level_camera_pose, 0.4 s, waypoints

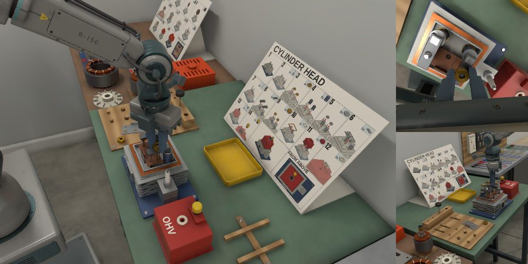R -73 513 534, 1 100 0, 87 0 -49, 22. Base. Camera 1454, 3 66 75, 100 -5 0
R482628384501600500587500451022 B500500500

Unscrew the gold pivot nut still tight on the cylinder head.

R482628384501600500592499538009
